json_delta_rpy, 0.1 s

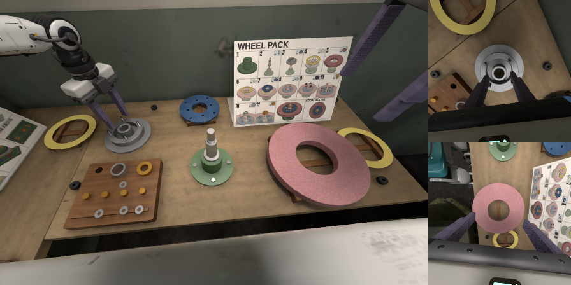R 370 -320 302, 0 0 -100, 99 -15 0, 128. L 558 295 91, 0 0 -100, 90 -43 0, 57. Base. Head -5 54. Camera 143 -7 480, 58 -6 -81, -9 -100 0

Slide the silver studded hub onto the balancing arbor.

{"left": {"position": {"x": 0.3, "y": 0.1, "z": -6.4}}}
